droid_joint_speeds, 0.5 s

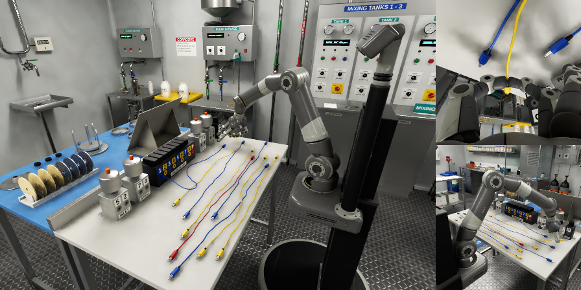R joints 16 22 -12 99 -15 46 -74, 609 -307 41, 24 -25 -94, 80 60 4, 0, tips 0 -14 158, 30 112 167, 0 8 161, -30 108 169. Torso joints 599. Base. Camera 48 1048 668, 41 -81 -42, -90 -45 -2

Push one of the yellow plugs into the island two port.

[0.00, -0.02, 0.02, 0.00, 0.00, 0.03, -0.03, 1.00, 0.000, 0.000, 0.000, 0.000, 0.002, -0.002, 0.000, 0.000, 0.000, 0.000, 0.002, -0.003, 0.000, 0.000, 0.000, 0.000]
